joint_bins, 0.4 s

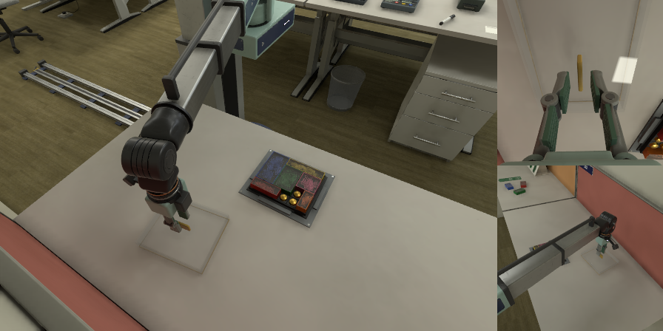R joints 71 90 201 201 0 -89 100, 335 -814 72, 0 0 -100, -16 99 0, 25. Torso joints 650. Camera 642 -978 648, -34 53 -78, 86 52 -2

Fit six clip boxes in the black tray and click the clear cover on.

128 124 128 128 128 132 128 1 128
